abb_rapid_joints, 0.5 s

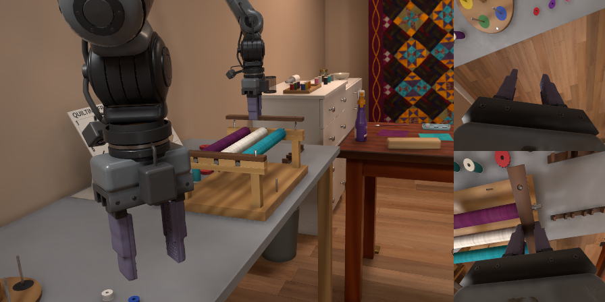R joints -25 82 -94 100 30 -16 -68, -126 -504 994, 0 -1 -100, -50 -87 0, 23. L joints -9 89 -63 117 -21 -26 -141, 129 448 1023, 0 0 -100, -87 -50 0, 48. Torso joints 747. Base. Camera 70 905 1262, -7 -96 -26, -99 8 -6
T_ROB_R: MoveAbsJ [-25.0,82.4,-94.1,99.9,30.4,-15.8,-68.4], vmax, fine, tool0;
T_ROB_R: g_MoveTo 22.9;
T_ROB_L: MoveAbsJ [-8.5,89.0,-62.9,116.5,-20.6,-26.0,-141.3], vmax, fine, tool0;
T_ROB_L: g_MoveTo 48.1;
Set_torso [746.6];
Set_base [0.0,0.0,0.0];

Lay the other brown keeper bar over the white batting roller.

T_ROB_R: MoveAbsJ [-24.6,80.8,-93.7,97.9,29.5,-15.6,-67.9], vmax, fine, tool0;
T_ROB_R: g_MoveTo 0.2;
